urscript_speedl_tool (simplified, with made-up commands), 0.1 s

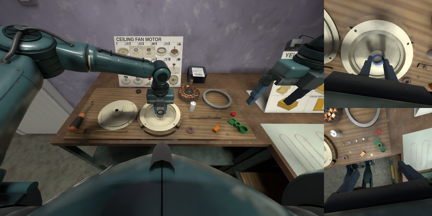R 339 236 243, 0 100 0, 100 0 0, 110. L -8 401 340, 0 100 1, 100 0 0, 32. Base. Head 0 48. Camera 462, 0 74 67, 100 0 0

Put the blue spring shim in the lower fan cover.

right: speedl(in_tool([0.000, 0.000, 0.000, 0.00, 0.00, 0.00]), a=5)
right: rq_move(0)
left: speedl(in_tool([-0.021, -0.010, 0.035, 0.00, 0.00, 0.00]), a=5)
left: rq_move(207)
set_base([0.000, 0.000, 0.00])
set_head([0.00, 0.00])
